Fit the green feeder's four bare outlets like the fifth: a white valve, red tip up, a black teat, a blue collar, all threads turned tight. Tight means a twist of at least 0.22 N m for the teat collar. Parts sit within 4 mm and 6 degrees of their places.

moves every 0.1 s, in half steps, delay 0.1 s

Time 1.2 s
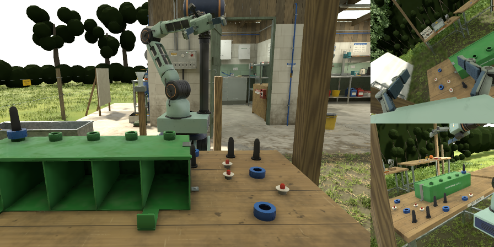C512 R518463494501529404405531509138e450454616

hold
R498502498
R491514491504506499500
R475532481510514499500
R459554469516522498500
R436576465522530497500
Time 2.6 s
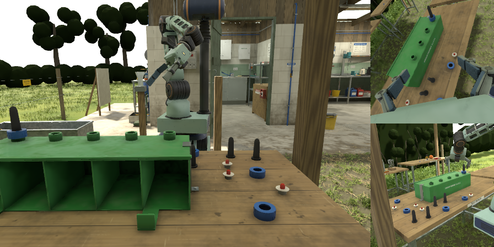C512 R465515490440568457453514587138e479440599

R369602626531582502500
R409566586521554507500
R449532511508516511500
R480510446496486513500
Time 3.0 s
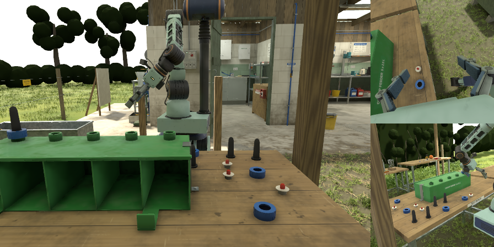C512 R439535512430572506503495600138e487437579

R495502424492476511500
R502504427493474507500
R505506439495476505500
R507508449494480503500e493502483
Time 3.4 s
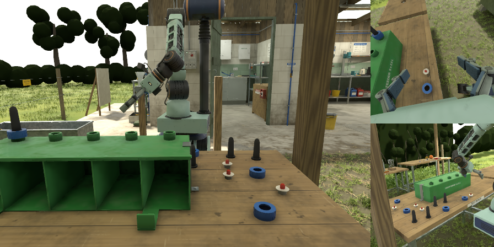C512 R435538502425566500497496600138e489438571

R508506458494484501500e488502488
R505506465496488501500e489502492
R504506473498490500500e493502493
hold
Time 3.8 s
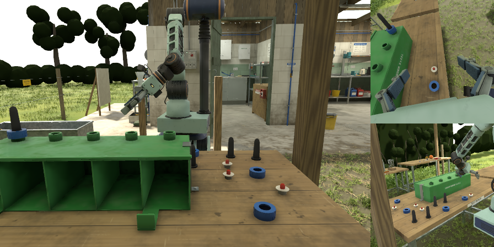C512 R436540491424564488483499599138e488438568

hold
R502500500
hold
R500500500498500500460
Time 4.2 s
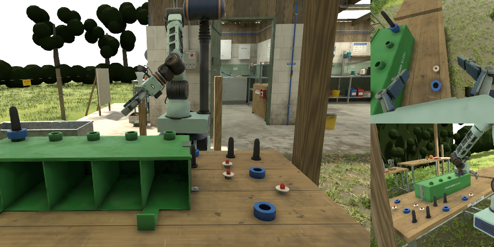C512 R436540490425564486481499598138e488438567

R496510501498500500460
R494524499500500500460
R492540497502500498460
R490552497500500500460
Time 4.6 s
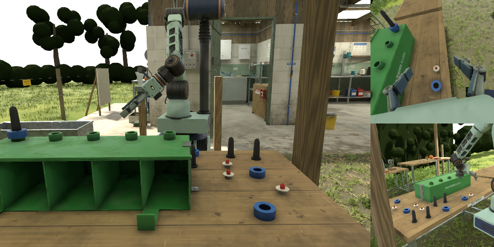C512 R436542490424564486481500598117e487439565

R488558498500500500460
R487560496500500500460
R485560496500500500461
R487560496
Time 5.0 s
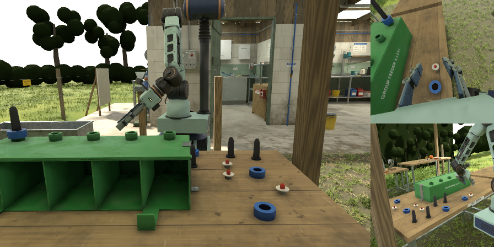C512 R433554489424564486482500598059e485441555

R492548497
R494532499
R496516501
R498506500
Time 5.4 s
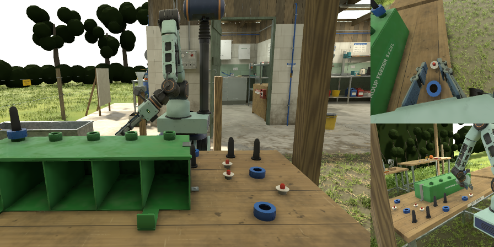C512 R431565488424564486481500598034e482445545

hold
hold
R485520496
R471542494498500500491
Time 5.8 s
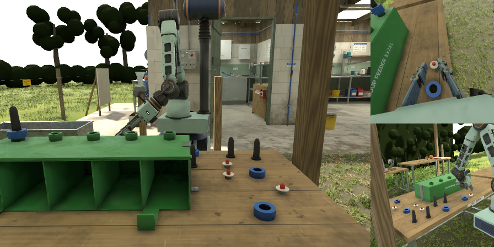C512 R430566488424564485481500598034e482445544

R467550493
R471542494
R477532497
R486520498
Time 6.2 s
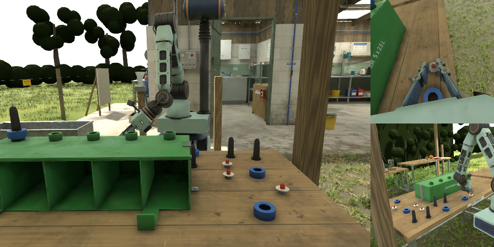C512 R423576487424564485481500598025e478451535

R494508499500500498500
R498504498
hold
hold
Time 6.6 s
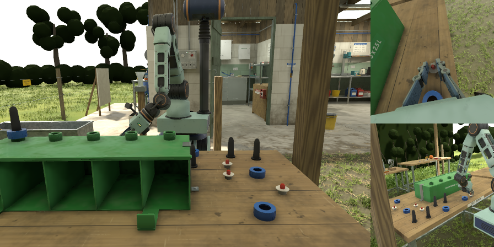C512 R422578487425564485481501598025e477452533

hold
R500500500500500500482
hold
hold
hold
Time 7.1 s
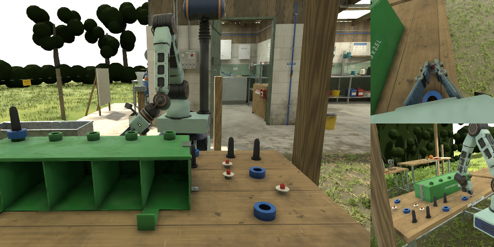C512 R422578487425564485481501598013e477452533

hold
hold
R499488492
R494468475500498500500
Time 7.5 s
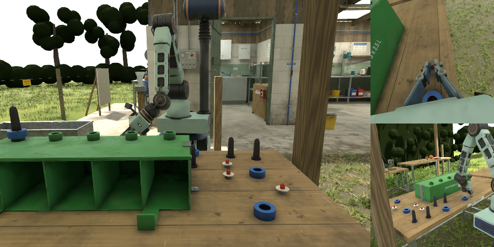C512 R422578487425564485481501598012e477452533

R489444453500492500500
R485422436500486500500
R483408426500480500500
R482402420498478500500
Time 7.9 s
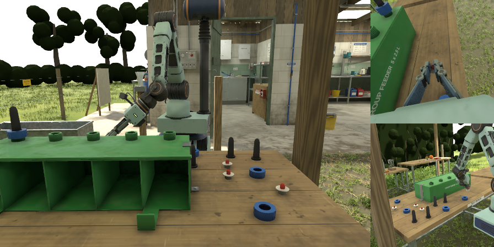C512 R420567478426564482476500597012e478448539

R482402414498478502500
R481402410498476502500
R483412410500476500500
R485422409498478500500
